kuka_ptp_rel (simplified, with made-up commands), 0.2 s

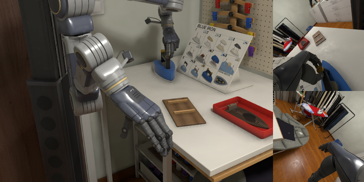R joints 40 4 21 127 23 -100 -31, 302 -419 1040, 0 0 -100, 94 -34 0, 96, tips 15 -12 123, 21 106 124, 4 106 125, -13 107 122, -28 104 102. L joints 35 73 102 58 -74 -107 -168, 295 529 949, -1 0 -100, -34 94 0, 19, tips 15 -29 124, 24 -64 125, 6 -63 125, -10 -43 56, -22 -42 51. Torso joints 717. Base. Camera 394 -1030 1441, -16 90 -41, 99 16 -4

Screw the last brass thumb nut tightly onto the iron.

R: PTP_REL {A1 -0.04, A2 -0.01, A3 -0.04, A4 0.02, A5 -0.05, A6 0.02, A7 0.05}
L: PTP_REL {A1 0.14, A2 0.21, A3 0.38, A4 0.86, A5 0.82, A6 0.23, A7 0.87}
L: GRIP(22.6)
L: SET_thumb({thumb_x -0.9, thumb_y 3.2, thumb_z 0.1})
L: SET_index({index_x -0.1, index_y -2.3, index_z -0.2})
L: SET_middle({middle_x 0.0, middle_y -4.3, middle_z 0.0})
